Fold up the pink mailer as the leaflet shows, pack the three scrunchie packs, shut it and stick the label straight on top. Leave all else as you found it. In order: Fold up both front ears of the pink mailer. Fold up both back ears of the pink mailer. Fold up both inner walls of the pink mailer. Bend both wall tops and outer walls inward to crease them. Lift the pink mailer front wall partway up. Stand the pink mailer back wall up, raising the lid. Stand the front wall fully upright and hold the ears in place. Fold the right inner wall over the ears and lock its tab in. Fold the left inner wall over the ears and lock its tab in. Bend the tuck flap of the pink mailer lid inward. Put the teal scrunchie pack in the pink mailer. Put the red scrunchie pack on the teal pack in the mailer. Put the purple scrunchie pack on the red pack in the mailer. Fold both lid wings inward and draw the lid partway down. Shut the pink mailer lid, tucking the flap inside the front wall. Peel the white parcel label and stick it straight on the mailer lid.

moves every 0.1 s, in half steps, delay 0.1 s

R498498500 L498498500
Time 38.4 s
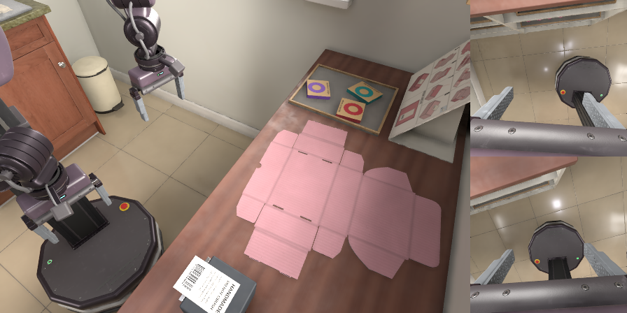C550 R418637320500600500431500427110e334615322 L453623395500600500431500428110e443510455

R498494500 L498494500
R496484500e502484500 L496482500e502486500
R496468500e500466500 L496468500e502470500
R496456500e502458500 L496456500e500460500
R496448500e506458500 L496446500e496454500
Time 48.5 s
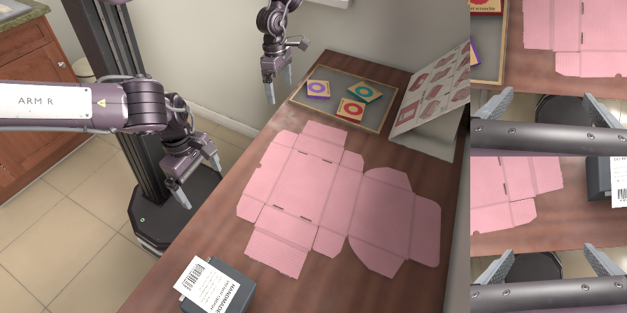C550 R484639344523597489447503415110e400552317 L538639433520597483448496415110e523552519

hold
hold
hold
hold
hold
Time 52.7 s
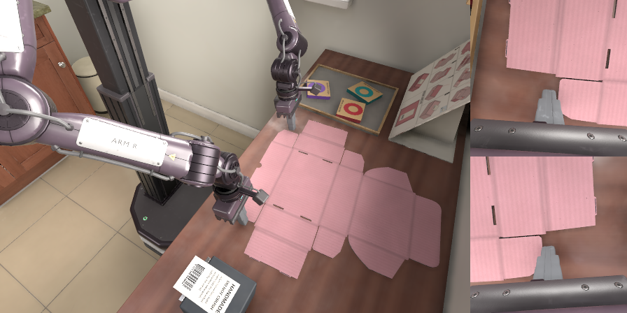C550 R506669336524597491455503411000e422567327 L549669421522597487456498410000e522568500

R484496512500502500500 L482498497497502502500
R467494523500504500500 L473496505497504502500
R455494534502506499500 L463496516498506501500
R450494540502506499500 L460496522498508501500
R447496544502506499500 L460496522497508502500
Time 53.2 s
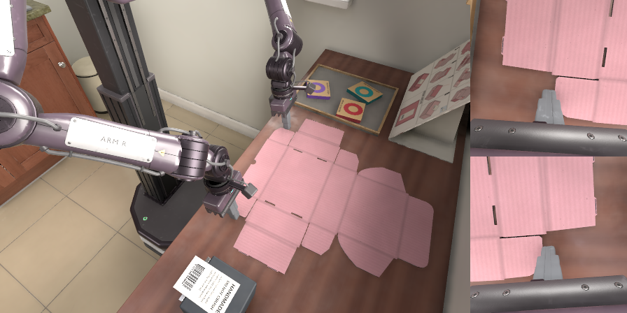C550 R499669340523597490452502412000e416567327 L544669424521597486453498412000e522567503

R451498542502506499500 L463498520497508502500
R457498538502506499500 L467498518498506501500
R465498531502504499500 L472496512498504501500
R479492520502502499500 L480490505498504501500
R495484510e498492492 L489484497
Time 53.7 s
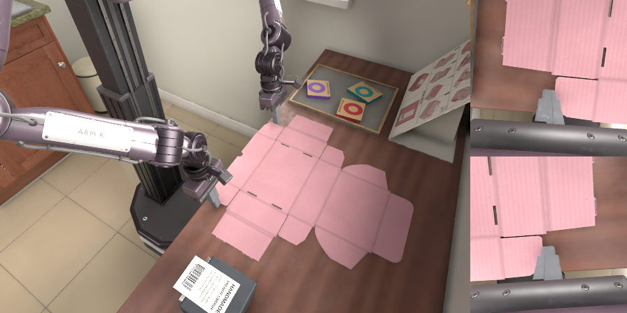C550 R487669348523597488448502415000e407565327 L537669429520597484448497415000e520564510

R502474511 L492474491
R506466513 L493466488
R510464520 L488462484e509492499
R511464522 L485462483
R505470511 L492468491
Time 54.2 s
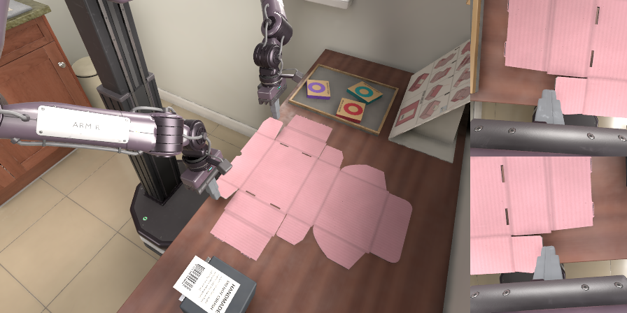C550 R488660351523597488447502415000e406563325 L535660427520597484448497415000e521562511

R494484494 L501484506
R483520475 L514520527
R476552465 L518552538
R487552482 L507552519
R501534506 L494534494
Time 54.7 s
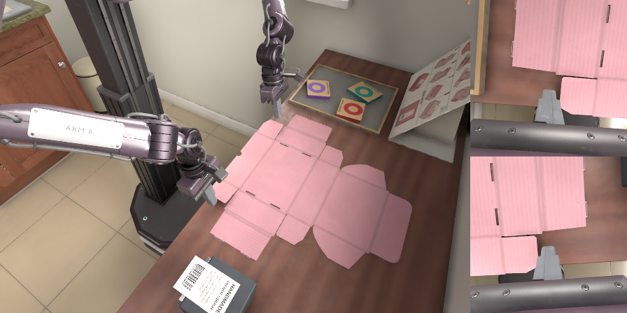C550 R485666346523597489447503415000e404562324 L538666432520597484448497415000e521561513

R508514516 L489514486
R507498515 L492498486
R506484510 L491482489
R505472511 L492472491
R508466516 L490466487
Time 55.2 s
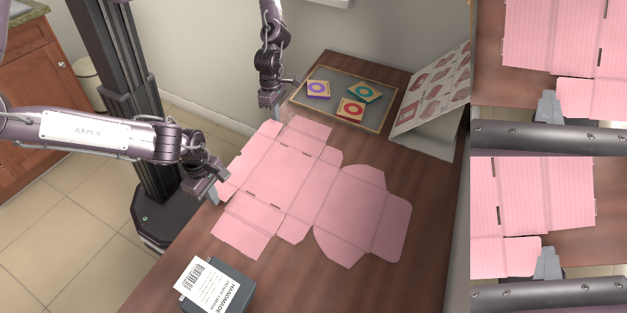C550 R487666349523597489447503415000e406565326 L536666429520597484448497415000e520564511

R512464523e509498495 L486464481
R517462532 L482464471
R521466539 L477466462e506510480
R526474547 L471472452
R531482551503500498500 L468482447497500502500
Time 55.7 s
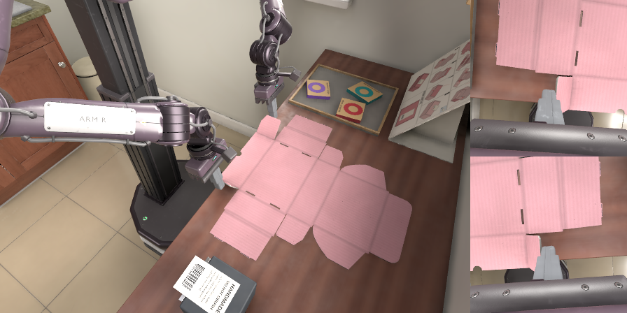C550 R491657356523597489447503415000e408565326 L532657422520597484447497415000e521564509

R531490551517500490500 L467490450485500509500
R527500552529500482500 L467498454471500518500
R525510548530500480500 L468510456469500519500
R523522545525498483500 L471522459473500514500
R522532536520498488500 L476532465477500512500
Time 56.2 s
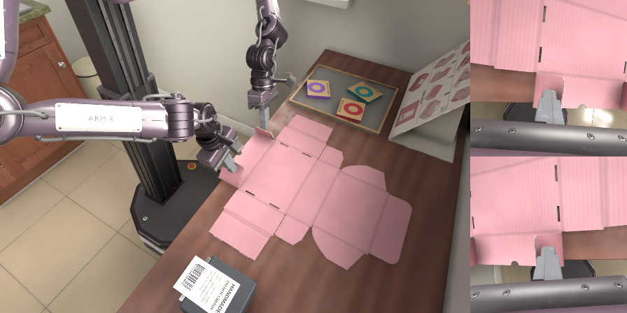C550 R499657370535593507449525418000e409569329 L524657408509593466449474418000e519567507

R518536529519500489500 L483538473483500510500
R511534519e512510512 L489534481490500506500e496512482
R505530511 L491528489
R503516505 L495516496
R497502502 L497502502
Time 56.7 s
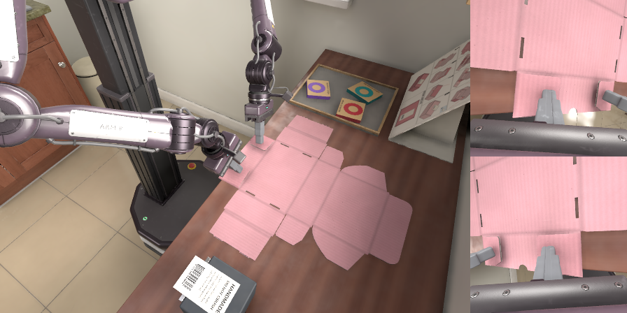C550 R503666375541590517451537421000e411572333 L520666402503589455451462421000e516571504

R491478494498500501500 L501480509502500499500
R488460484495500503500 L509462518507500496500
R481454472486500508500 L518454529515500491500
R475456463478500514500 L524454539522500486500
R473466456474500516500 L528466546524500485500
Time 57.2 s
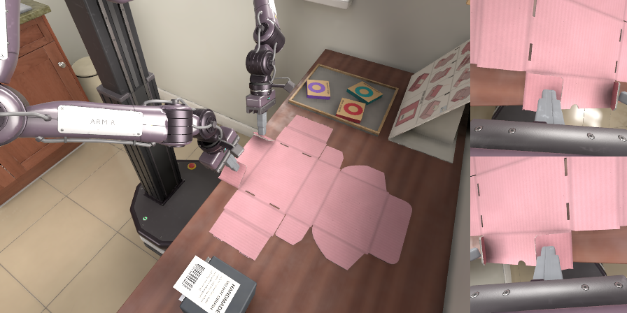C550 R500658371536593510450528418000e409569330 L523658407507593463450471419000e518568506

R470476450476500515500 L530478550524500485500
R465484446476500515500 L533484555524500485500
R466490441480500512500e501486486 L536488555522500486500e513486506
R481506434488500507500e501482483 L548504548e514482508
R498522428 L565522533503500498500e512486504
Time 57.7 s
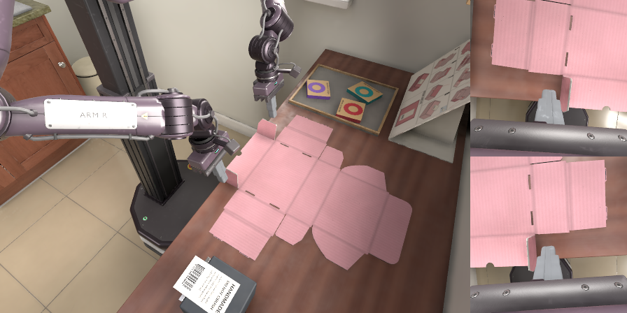C550 R492653356525596490448504415000e408565326 L533653421520597483447495415000e521564509

R531524427 L580526505e515498482
R558520430 L588520479e519508458
R573516432 L593516464
R579516433 L594516459
R580514435 L593514457
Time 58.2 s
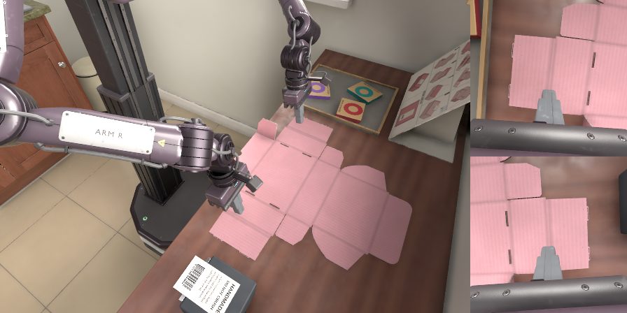C550 R505660335524597489448503415000e416565325 L557660418520597483447496415000e526564502

R578514436 L592514458
R578512436 L593514460
R573510439 L587512461
R544506464 L552506478
R512500488 L514500496
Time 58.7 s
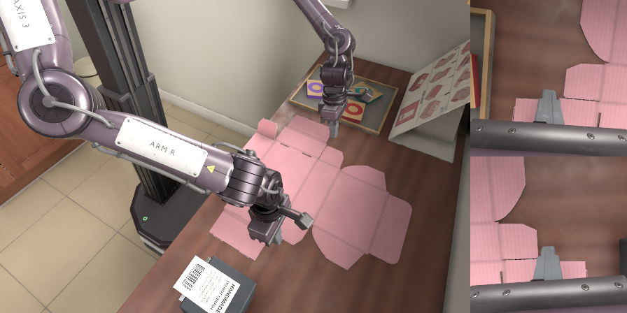C550 R527664318524597490448504415000e438566330 L582664406519597483447496415000e531565480

hold
hold
hold
L500500500
R500500500
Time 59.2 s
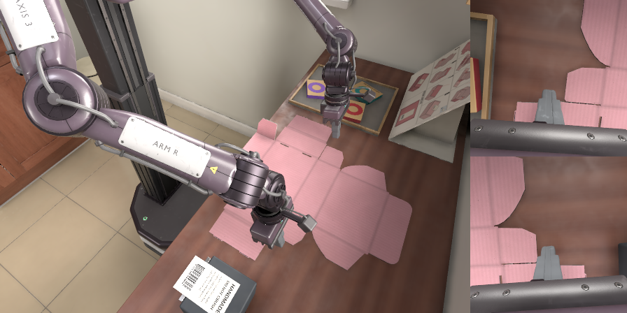C550 R527664318524597489448503415000e440566331 L582664407520597483447496415000e531565478

R498500501
hold
hold
hold
hold
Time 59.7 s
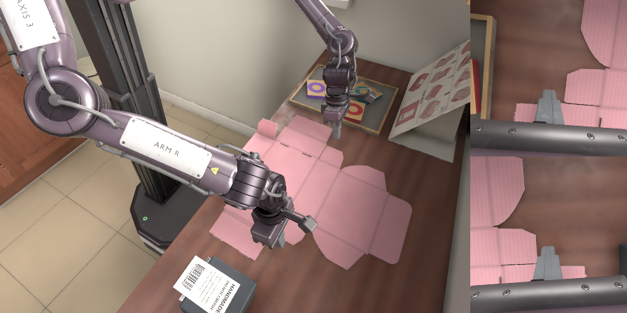C550 R527664318524597489448503415000e440566331 L583664407520597483447496415000e531565478

R499516505500504500500 L497516488502502499500
R501532509500506500500 L495530477502504499500
R503526512 L493524476
R504512514 L491512485
R505504516e520496509 L488504488
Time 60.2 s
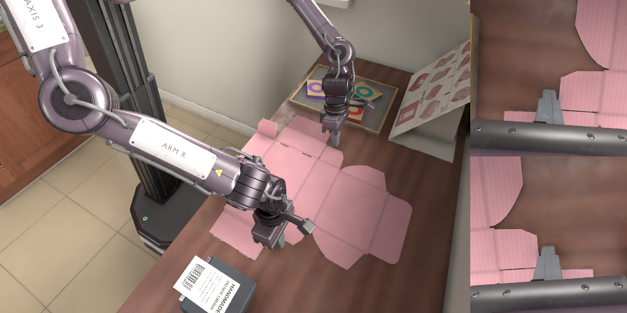C550 R528669319523597489446503416000e443567334 L582669402520597484446497416000e530566471

R505500516 L486502488
R505500516 L488500488
R501496506 L490498492
R501488506 L490490492
R502480508 L490480492
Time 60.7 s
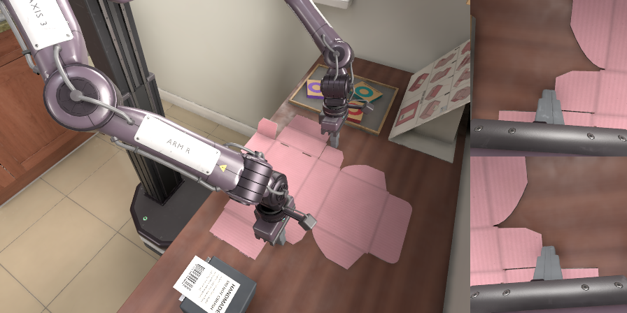C550 R529669321523597488445502416000e444567334 L581669401521597485446498416000e529566469

R505470511 L489468490e511490507
R508462516 L488464488
R511460522 L485462483
R512462523 L484462482
R505470511 L491470489
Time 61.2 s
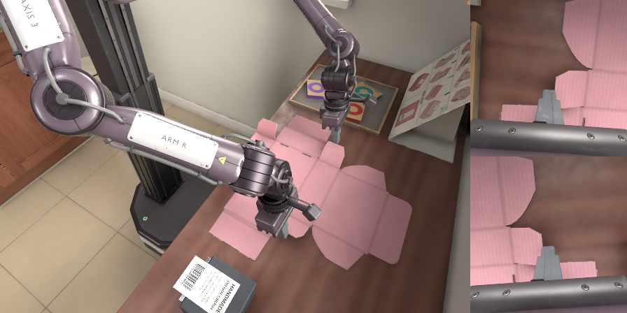C550 R530660323523597488445502416000e441566332 L579660399521597485446498416000e532564473

R495484496 L501484506
R483520475 L516520526
R476552468 L519552535
R486552485 L507550519
R504532507 L495530496
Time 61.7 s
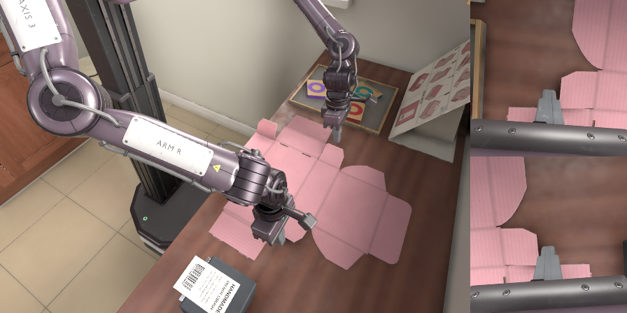C550 R527666319523597489445503416000e441566331 L582666403520597484446497416000e531565473

R508512516 L487514487
R507496515 L488498488
R503482512 L490482492
R503472512 L490472492
R508466516e508490493 L487466487
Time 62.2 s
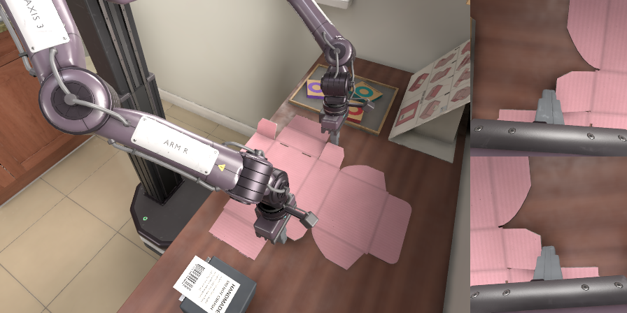C550 R530666322523597488445503416000e442567333 L580666400520597484446497416000e531565471

R511462522 L483462480
R519462531 L481462472
R523466538 L475466463
R529472548 L469472453
R531480551503500498500 L465480451497500502500e497498469
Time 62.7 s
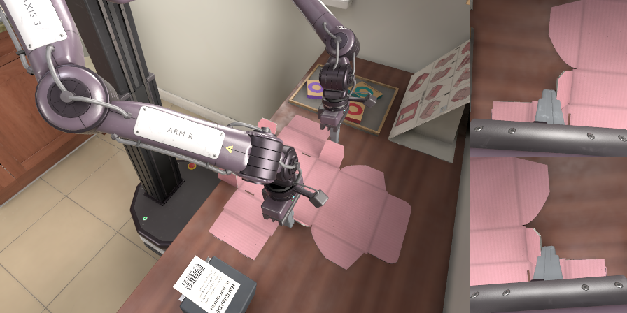C550 R534657329523597488446503416000e443566332 L576657393520597484446497416000e531565472

R531488551515500491500 L467488450483500510500e497500483
R529498548528500481500 L469498453471500518500
R526510547530500480500 L467510457469500519500
R524520544525500483500 L468520459474500516500
R520530537521500485500 L475530466480500512500
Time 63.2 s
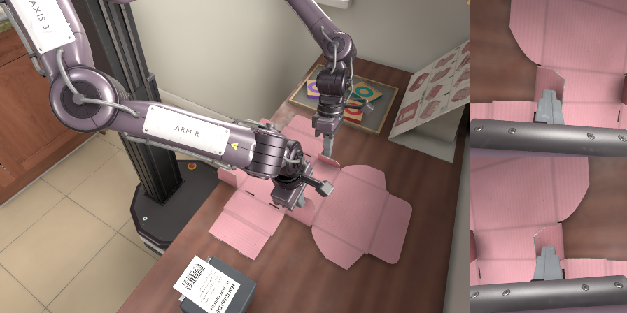C550 R544658343536593508448528420000e445569337 L566658379507593464448472419000e528567468

R515538528517500490500 L480538475483500510500
R510536520510500494500 L485536483490500506500
R506528513 L492528491
R500514507 L495514496
R497498502 L497498502
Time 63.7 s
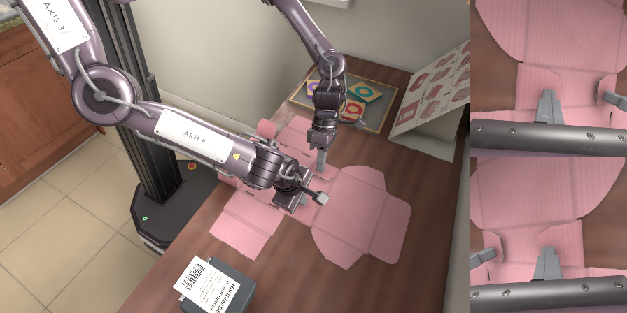C550 R547666348541590516449538422000e449571342 L564666374502590456450463422000e525569462

R491480494497500502500 L501480509502500499500
R488462484493500504500 L509462518505500497500
R481452472486500508500 L517452532514500492500
R474454465480500512500 L522454540522500486500
R470464458476500515500e502478473 L527464544525500483500
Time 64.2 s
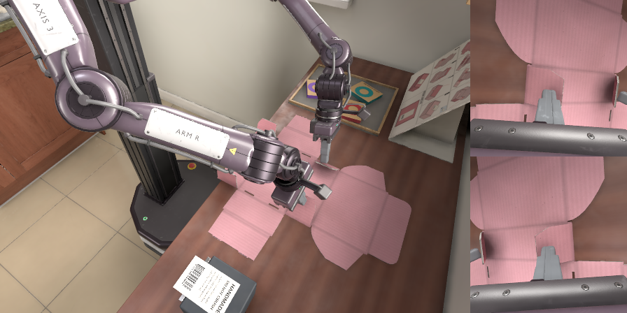C550 R543658343537592509448529420000e445570338 L566658379507593463448472419000e527568467

R466476453475500517500e508478479 L528476551523500484500
R465482446477500516500 L533482555522500486500
R460488445481500514500 L535488561520500488500e519480507
R445506444488500507500 L530504573514500492500
R429522445 L523522587
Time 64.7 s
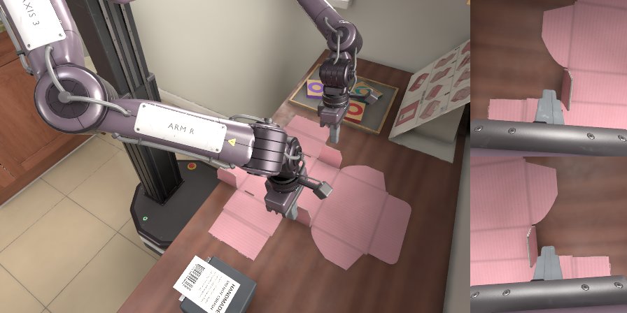C550 R532654327524597489446504416000e441565331 L577654396520597484446497416000e532563475

R415526456 L506526595
R408522465500500500500 L492522598
R402522470 L484520601
R401522476 L481522600
R401522476 L481522600
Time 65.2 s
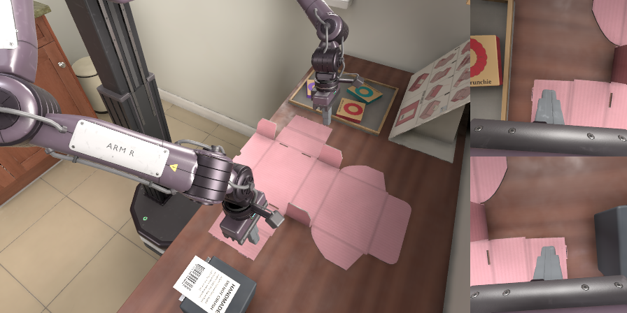C550 R509660317523597488446503416000e423564325 L576660421520597484446497416000e530563493

R408520476 L485520594
R442510486e467482488 L490512557
R482502497 L494502518
hold
hold
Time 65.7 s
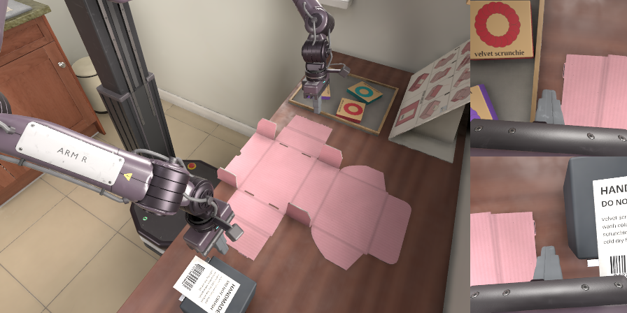C550 R493664313524597489446503416000e410560321 L573664436520597483446497416000e526560507

hold
hold
R495496503
R495496503 L496498500
hold
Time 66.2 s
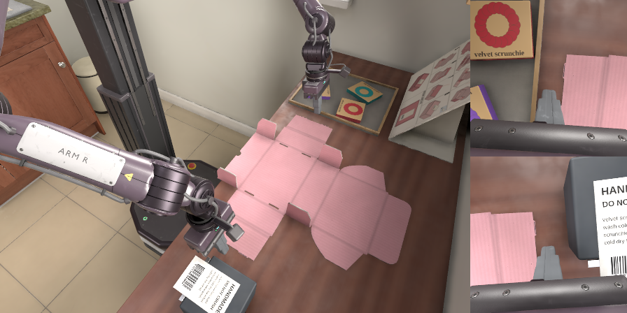C550 R493664314523597489446503416000e409560321 L573664436520597484446497416000e526560507

hold
hold
R500516507 L492516495e503504486
R503530512 L488532488
R504526514 L489526486
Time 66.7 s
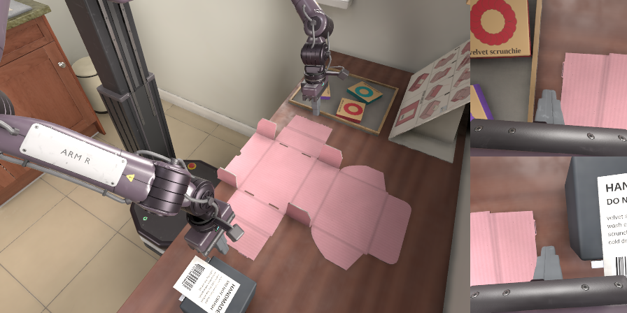C550 R493666315523597489446503416000e410560322 L572667435520597484446497416000e527560506

R507514515 L490512487
R507506515 L490504487
R507500515 L488500488
R502496508
R502494508 L493496492
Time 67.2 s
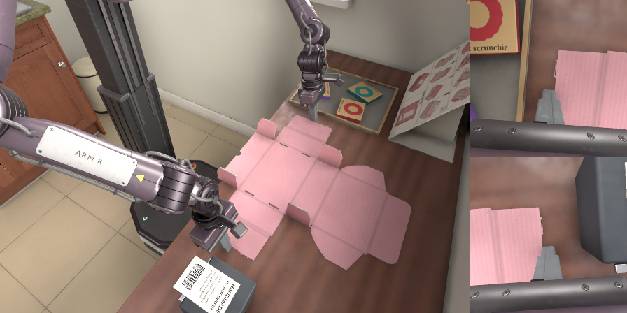C550 R495669317523597488445502416000e412563324 L570669433521597485446498416000e526563503

R502486508 L493488492
R503478510 L492478491
R506470513 L491470489
R508464516 L489464486
R512462520 L487462482
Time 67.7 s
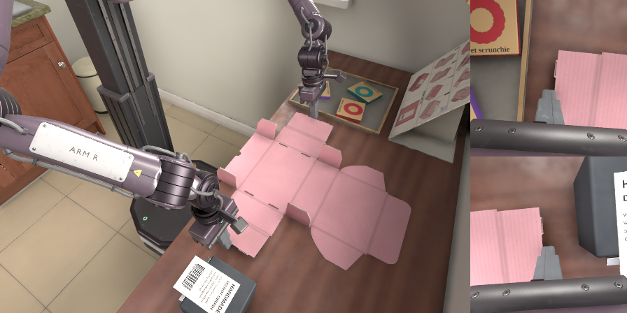C550 R495664318523597487445502416000e411562323 L570665432521597485446499416000e526562504

R515462524 L484462477
R518464529 L481464472
R518466529 L480466470
R510472517 L487472482
R497480499 L499482503
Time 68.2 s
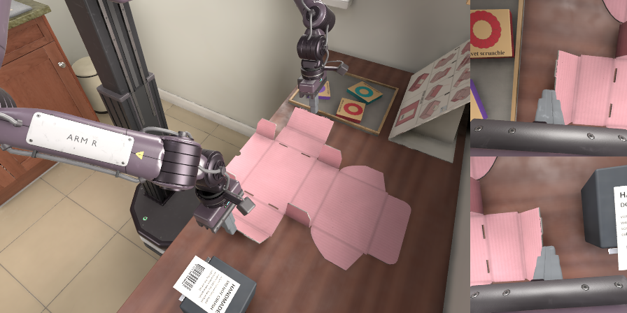C550 R499655323523597488445502416000e411560322 L566655427521597485446498416000e527560505

R482502474 L517502527
R468528456 L528528546
R470550458 L526552547
R479562473 L516562530e499512487
R495552496 L500552504
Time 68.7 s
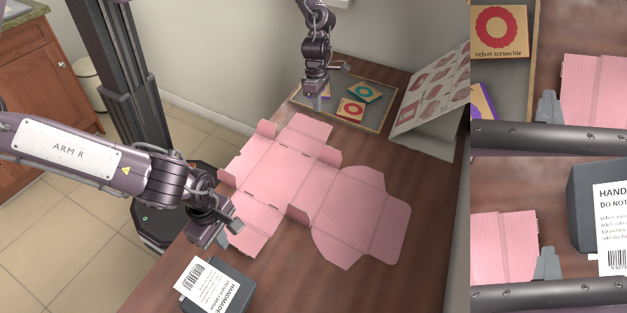C550 R493662314523597489446503416000e408559321 L572662435520597484446497416000e527559508

R509534515e522516510 L491532485
R514514522 L485512479
R510498520 L486498485
R508482516 L487482487
R506470513 L489472490
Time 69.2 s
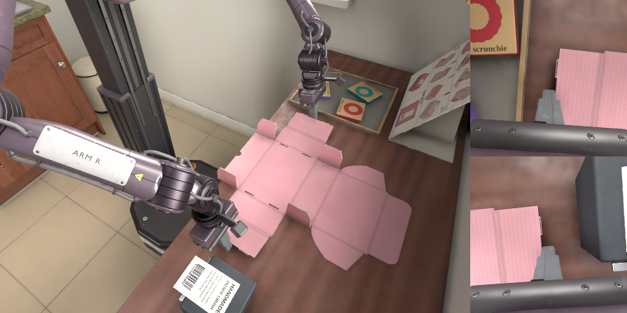C550 R495668318523597488445503416000e411563323 L570668432520597484446497416000e526563504

R509464518 L488466484
R512464523 L484462477
R519464531 L479462469
R524464539 L474466462
R532472548 L468472452
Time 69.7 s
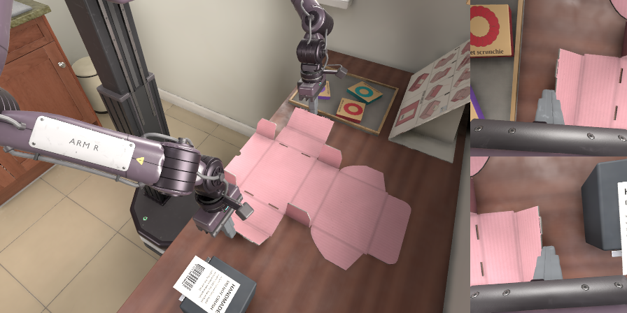C550 R498658322523597488445502416000e411561322 L567658427521597485446498416000e527561505

R536482555503500498500 L464482445495502503500
R536492555517500490500 L464494445483500510500
R532500553530500480500 L464500449471500518500e495506499
R527512549530500480500 L465512454469500519500e493508497
R525522545525500483500 L468524459474500516500
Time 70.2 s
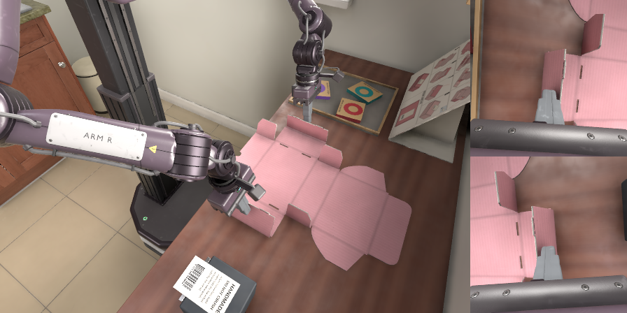C550 R508656337534594504447523419000e413565325 L557656412510594468447478418000e526564502

R521532539519500486500 L474534465478500514500
R517538532516500488500e515516517 L481538472481500511500
R511538522510500494500 L486534481490500506500
R507528512 L490528487
R501516506502500499500 L494518494
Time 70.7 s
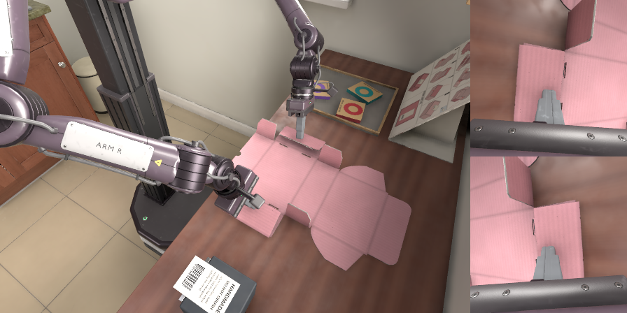C550 R513665345541590516449537422000e416569330 L552666405503590456450463422000e523569497

R499502503 L497502499
R494480494498500501500 L503478510502500499500
R488460484493500504500 L509460518505500497500
R480452470485500509500 L519454531514500492500
R473454463478500514500 L525454541522500486500
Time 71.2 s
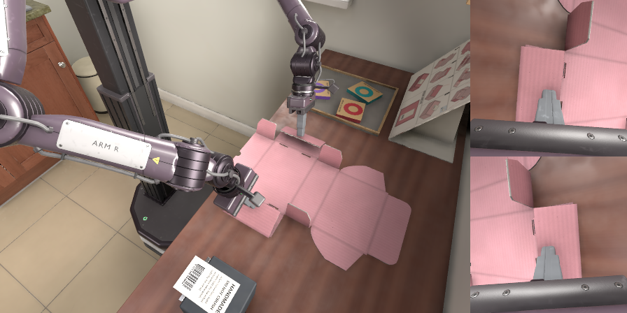C550 R511660342539591513448533421000e414568328 L554661407504591459449467421000e523567500

R468466456476500515500 L528464546525500483500
R468476452477500516500 L530476550525500483500
R465482446477500516500 L536482555524500485500
R466492444481500514500 L538492554520500488500
R489526451491500512500 L539526530515500498500
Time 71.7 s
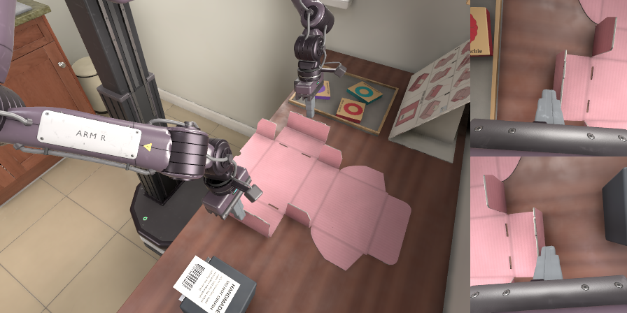C550 R503653329525596492446507416000e412562323 L563653421518596480446493416000e527562504

R515554463502500511500 L539554502509500506500
R516542481 L524542493504500507500e511510453
R506514494501500502500e519500500 L508514498
hold
hold
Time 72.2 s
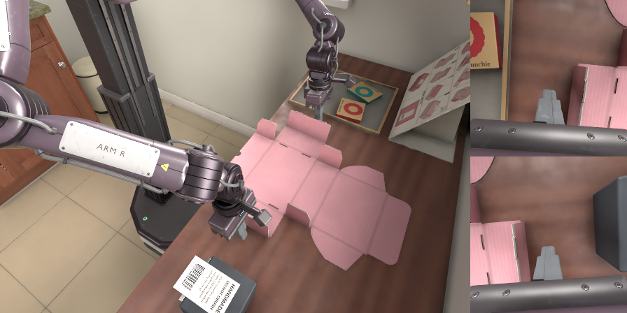C550 R505661321519598491445503416000e419564324 L570661422515598486446497416000e529563496

hold
hold
R502500499 L502500499
R502502499 L502500496
R500500500 L499500498
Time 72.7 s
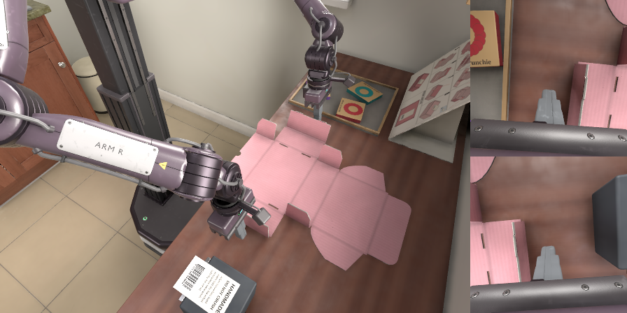C550 R504661322519598491445503416000e419564324 L570661422516598486446497416000e529563496

hold
hold
R506526513 L491526489
R514552527 L483552473
R518544529 L481544469
